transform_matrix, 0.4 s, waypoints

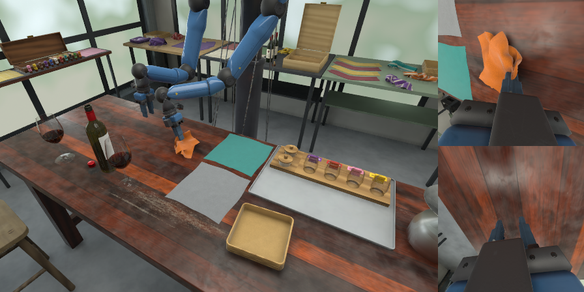R 517 -232 112, 0 0 -100, 100 9 0, 34. L 514 -12 41, 0 37 -93, 2 -93 -37, 3. Base. Camera 1207 756 724, -64 -49 -59, -60 80 -1
right matrix: -0.087 0.996 0.000 0.517 0.996 0.087 0.000 -0.232 0.000 0.000 -1.000 0.112; gripper: 0.034
left matrix: 1.000 0.020 0.001 0.514 0.018 -0.930 0.368 -0.012 0.009 -0.368 -0.930 0.041; gripper: 0.003
base: 0.000 0.000 0.000

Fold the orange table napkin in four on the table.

left matrix: 1.000 0.019 0.002 0.513 0.017 -0.929 0.369 -0.015 0.009 -0.369 -0.929 0.037; gripper: 0.000
base: 0.001 0.000 0.000
